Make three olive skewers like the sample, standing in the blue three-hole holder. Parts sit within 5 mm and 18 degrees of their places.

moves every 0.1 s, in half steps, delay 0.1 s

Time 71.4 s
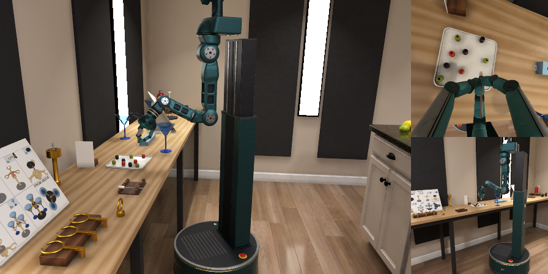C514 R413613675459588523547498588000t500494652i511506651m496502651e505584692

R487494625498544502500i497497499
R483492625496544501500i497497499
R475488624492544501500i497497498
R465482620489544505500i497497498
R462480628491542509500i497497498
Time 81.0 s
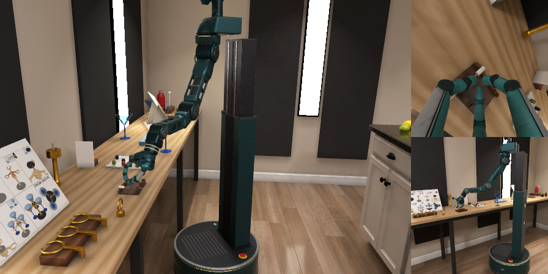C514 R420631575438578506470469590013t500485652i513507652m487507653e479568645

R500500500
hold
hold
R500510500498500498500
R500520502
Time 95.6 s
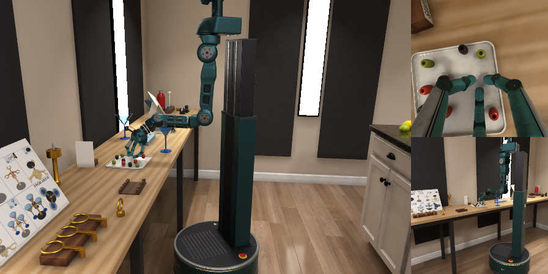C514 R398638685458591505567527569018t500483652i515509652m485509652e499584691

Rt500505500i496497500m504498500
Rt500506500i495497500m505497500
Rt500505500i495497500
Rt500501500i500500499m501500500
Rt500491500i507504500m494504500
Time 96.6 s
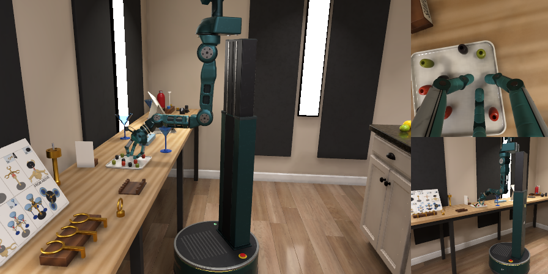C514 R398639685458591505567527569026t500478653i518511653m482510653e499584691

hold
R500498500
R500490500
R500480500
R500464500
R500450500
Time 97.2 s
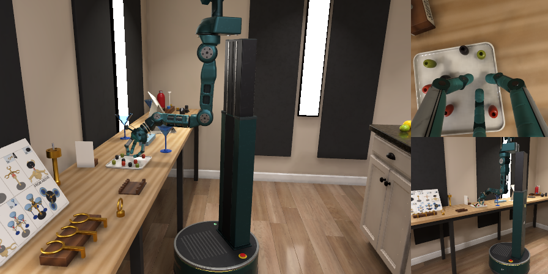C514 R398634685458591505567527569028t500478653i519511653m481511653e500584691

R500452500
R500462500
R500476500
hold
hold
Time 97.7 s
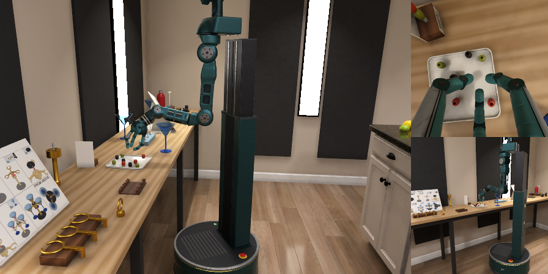C514 R398626685458591505567528569028t500478653i519511653m481511653e500584691

hold
hold
R492498503500508500500
R483496504498518500500
R473496508496526501500
R464498513495530503500
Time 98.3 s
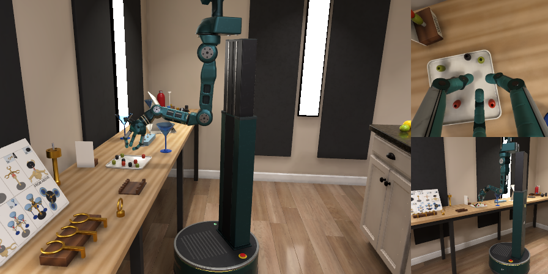C514 R396626685458591507571528565028t500478653i519511653m481511653e498584691

R460502515493532505500
R462506515493532505500
R470510512495526505500
R481510505497518506500
R492506503499510504500
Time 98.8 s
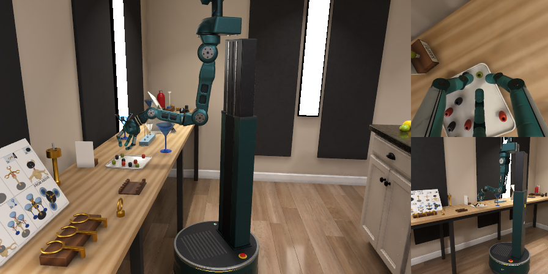C514 R387627689458590513584533542028t500478653i519511653m481511653e492584691

hold
R500500500
hold
hold
R496512499
R492526497500500498500
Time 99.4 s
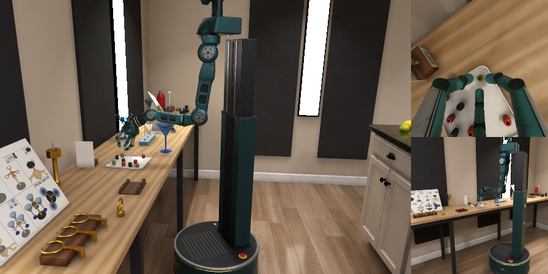C514 R386627689457589515586535538028t500478653i519511653m481511653e492584690

R490538497
R494542499t500501499i499499499m501499499
R498538500t500505498i495497498m505497498
R500528500t500503500i498499500m502499500
R500516500t500504500i497498500m503498500
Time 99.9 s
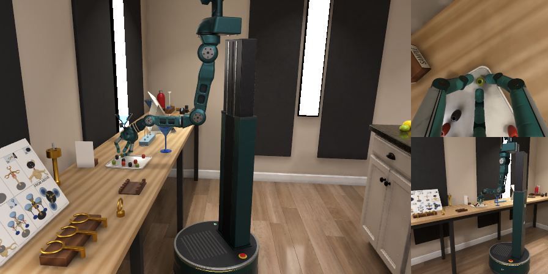C514 R384636689458589515586534538025t500479652i518510652m482510652e489583690

R500506500t500503501i497498501m503498501
R500502500t500504500i496498500
R500504500t500504500i496498500m504498500
Rt500501500i499499500m501500500
Rt500504498i495497497m505497497
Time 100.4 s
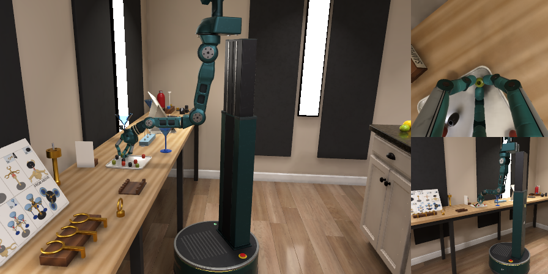C514 R384639689457589515586534538016t500484653i514508653m486508653e489583690

Ri494496497m506497497
hold
R500500500t500504498
R500488500
R500470502i495497497m503498498
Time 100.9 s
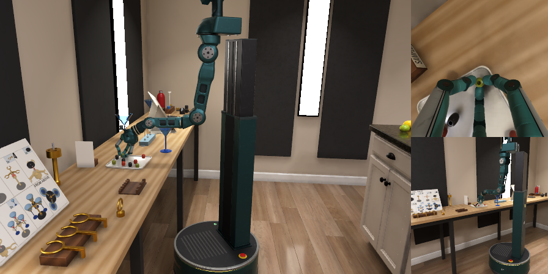C514 R384639689458589515586534538014t500484652i514508652m487507652e489583690

R501446510500500502500t500503499i496497498
R502430527497502504500
R510432556500508502500
R519442583502512500500
R522450604502514498500
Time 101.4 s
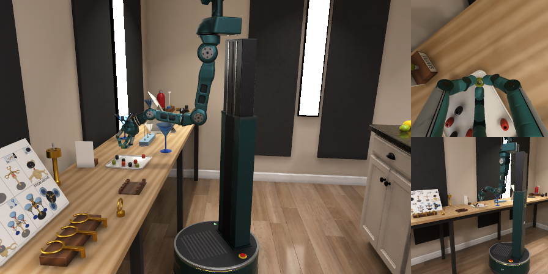C514 R385624697457589516587536535015t500484652i514508652m487508652e492584692

R521454612501514496500
R521458614501516496500i495497497m504498498
R522462616500516498500t500504498i494496497m505497498
R523464614500514500500i495496497
R522466616502514500500i496497498m504498498
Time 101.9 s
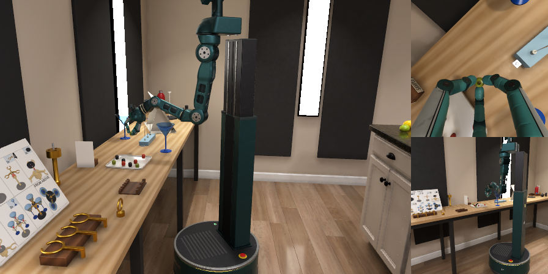C514 R391613724461589521591534525015t500484652i514508652m487508652e491584695

R522468616502514500500t500503499m503498499
R522472616500512498500
R522474618500512500500i496497498
R522476618500514500500
R524480618500514500500
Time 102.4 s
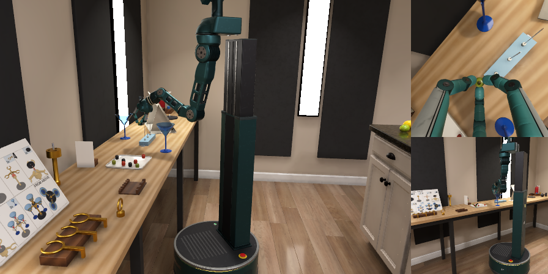C514 R398605755463589525593535514015t500484652i514508652m487508653e485582704

R522482620502514500500
R522484618502514500500
R521490612502514502500
R520506592502512500500
R515522565500510498500
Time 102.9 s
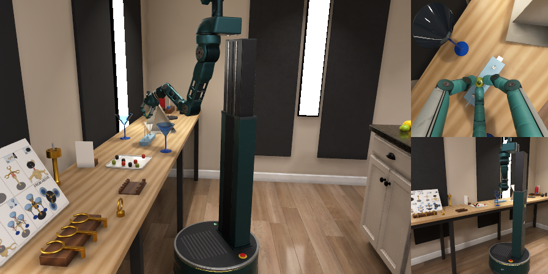C514 R404601786466589530594535502015t500484652i514508652m487508653e479576720

R507530535
R502530514
R500518502
hold
hold
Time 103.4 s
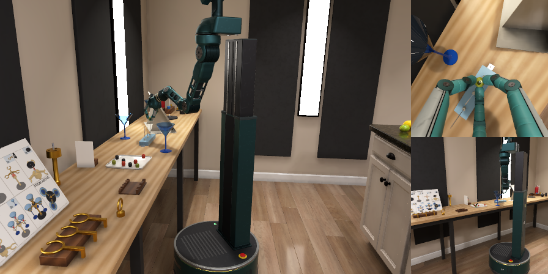C514 R406607795468589531594534498015t500484652i514508652m487508653e478574724

R500510500
R500518500502500500500
R500526498
R498530498
R498542500
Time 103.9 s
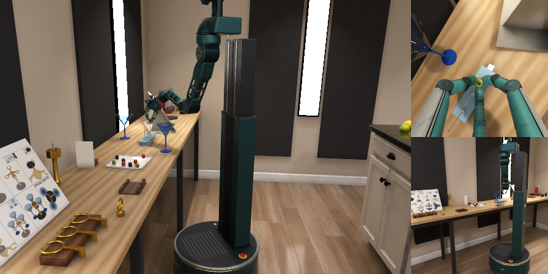C514 R406611795468589532594535499015t500484652i514508652m487508653e479575723

R500556500
R502566500
R500568500t500502499i497498499
R500554500t500501500i499499500m501499500
R500536500t500499500i501500500m499500500
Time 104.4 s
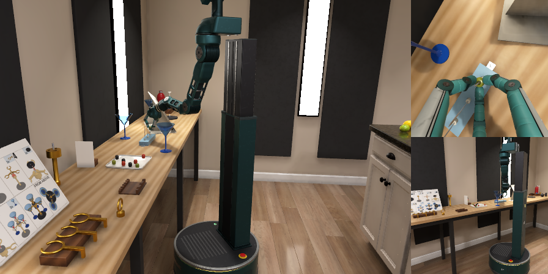C514 R406625795468589532594535499015t500484652i514508652m487508653e479575723

R500518500t500499500m499501500
Rt500498500i502501500m498501500
Rt500497500i502501500m497501500
Rt500496500i504502500m496502500
hold
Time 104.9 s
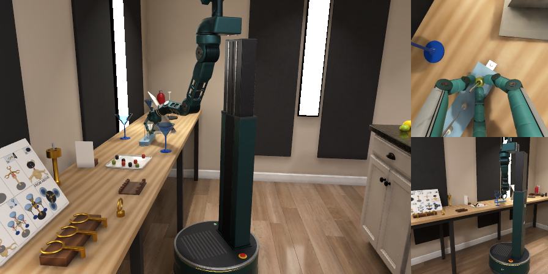C514 R406630795468589532594535499021t500481653i516509653m484509653e479575723

R500492500i502501500
R500478500
R500454500
R500426498
R500406498
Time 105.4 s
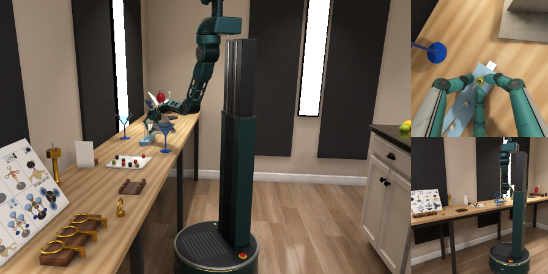C514 R406626795468589532594535499026t500479653i518511653m482511653e479575723

R501400494
R503416478500494498500t500499500i501500500m499501500
R505448452503488492500
R506480424504480488500
R508502400504474484500
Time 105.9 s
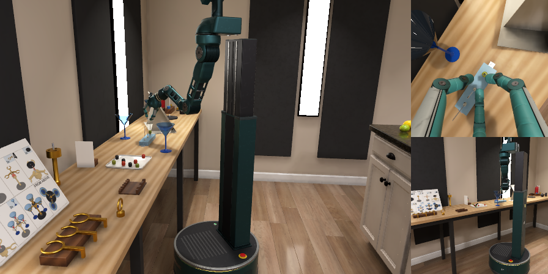C514 R406604790468589532594533503027t500478653i519511653m481511653e479576721

R510516386503470480500
R508520382503468478500
R500522385503468478500
R487528391503468476500
R475534390504468474500
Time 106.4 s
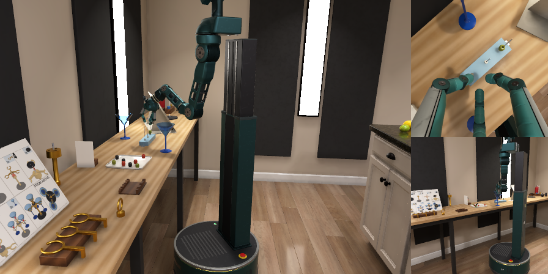C514 R408607761476593528594516529028t500478653i519511653m481511653e483581708

R464540378503468476500
R476538365503468480500
R505534359506468485500
R537524366507466491500
R557516381506464497500
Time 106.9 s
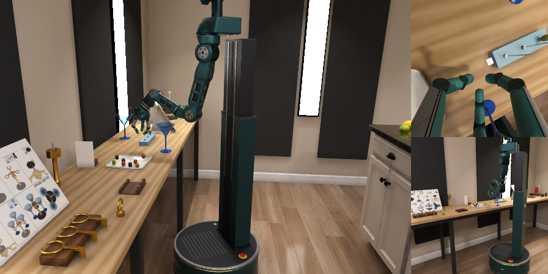C514 R403617728487595527583496555028t500478653i519511653m481511653e483582698

R556518391504462499500
R539528392502462498500
R522534396500464498500
R513532403499466496500
R509526422497472495500
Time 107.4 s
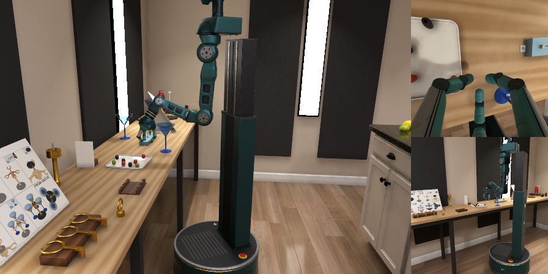C514 R414623698480594526560490579028t500478653i519511653m481511653e499584691

R505518446498482498500
R502510470498490500500
hold
hold
hold
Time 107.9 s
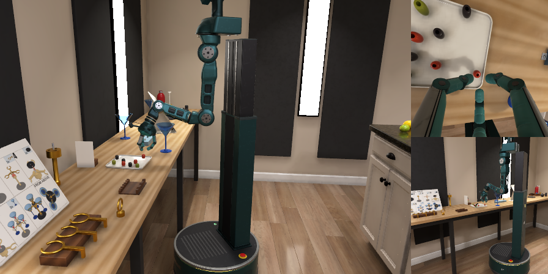C514 R415627686478595523547490587028t500478653i519511653m481511653e501584691

R500500500
hold
hold
R497512504502500498500
R493526505
R491538505
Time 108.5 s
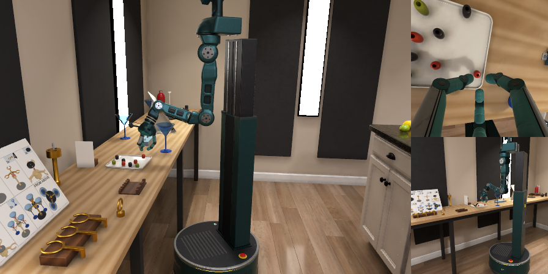C514 R415628686479595523547490587028t500478653i519511653m481511653e500584691

R494542503t500501500i499499500m501499500
R498536502t500504499i495497498m505497498
R502528500t500503500i498499500m503498500
R502516500t500505500i496498500m505497500
R500508500t500504500i497498500
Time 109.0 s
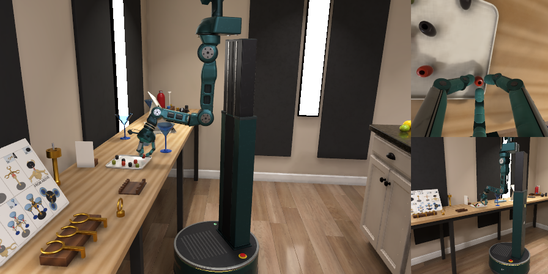C514 R414638687479595523547489587021t500481652i516509652m484509652e500584691

Rt500505500i496498500m504497500
R500502500t500503500i499500500m505497500
Rt500503499i496498498m504498498
Rt500504497i494496496m506497496
R500502500
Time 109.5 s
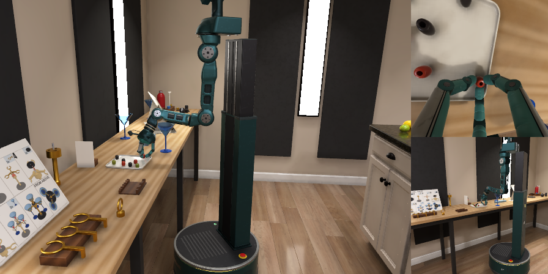C514 R414639687479595523547489587016t500484653i515509653m487508653e500584691

Rt500503498i496498498m503498498
R500498500
R500486500t500502499
R500470502
R496446512500502500500
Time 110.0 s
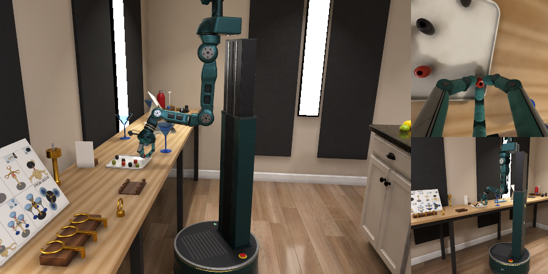C514 R414638687479595523547489587015t500484652i514508652m487508652e500584691

R494430527500504500500
R492430555504512499500
R488442583507518495500t500503499m504498498
R478452598507524493500t500504499i496497498m505497498
R468456603505526495500
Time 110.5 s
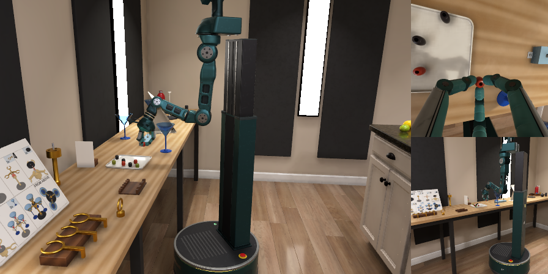C514 R413622698482595526554487583015t500484652i514508652m487508652e496584691

R455460603501526494500i495497498
R451460608499522496500t500503499i496497499m504498498
R467458625499514496500i497498499
R493458638498508498500
R518466636496500499500
